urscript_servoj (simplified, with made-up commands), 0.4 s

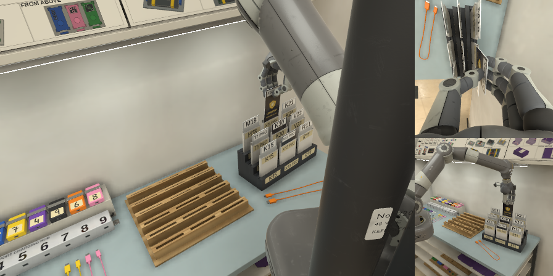R joints -34 45 -60 86 34 79 -91, 724 11 334, 23 17 -96, 81 52 29, 0, tips 0 -11 175, 30 9 178, 0 9 177, -30 9 178. Torso joints 821. Camera -204 263 735, 85 2 -53, -5 -99 -11
servoj([-0.6001, 0.7784, -1.0398, 1.4952, 0.5894, 1.3764, -1.5893])
rq_move(255)
set_thumb([0.000, -0.011, 0.175])
set_index([0.030, 0.009, 0.178])
set_middle([0.000, 0.009, 0.177])
set_ring([-0.030, 0.009, 0.178])
set_torso([0.821])

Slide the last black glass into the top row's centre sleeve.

servoj([-0.6075, 0.8620, -0.9907, 1.5813, 0.7544, 1.2080, -1.6238])
set_thumb([0.000, 0.009, 0.164])
set_index([0.030, -0.003, 0.172])
set_middle([0.000, -0.001, 0.173])
set_ring([-0.030, -0.003, 0.172])
